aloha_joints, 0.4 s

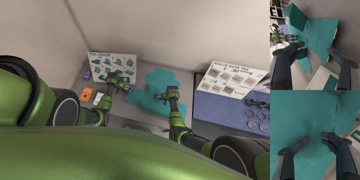R joints -7 3 70 -6 -73 -82, 451 -107 30, 0 56 -83, -1 83 56, 31, tips 0 -23 144, 12 24 147, -12 24 147. L joints 8 2 74 9 -78 -106, 436 153 70, -7 -75 -65, 6 65 -76, 62, tips 0 44 146, 12 -35 146, -12 -35 146. Torso joints 821. Base. Camera 84 17 1002, 37 9 -92, 24 -97 0
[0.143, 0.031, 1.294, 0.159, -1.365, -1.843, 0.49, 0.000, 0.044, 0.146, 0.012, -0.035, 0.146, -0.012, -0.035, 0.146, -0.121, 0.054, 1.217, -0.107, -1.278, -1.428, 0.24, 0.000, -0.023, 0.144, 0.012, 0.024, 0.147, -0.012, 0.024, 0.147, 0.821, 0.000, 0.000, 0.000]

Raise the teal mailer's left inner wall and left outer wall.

[0.059, -0.013, 1.448, 0.175, -1.466, -1.745, 0.40, 0.000, 0.031, 0.145, 0.012, -0.035, 0.147, -0.012, -0.035, 0.147, -0.117, 0.065, 1.167, -0.094, -1.242, -1.435, 0.49, 0.000, -0.054, 0.147, 0.012, 0.024, 0.147, -0.012, 0.024, 0.147, 0.819, 0.000, 0.000, 0.000]
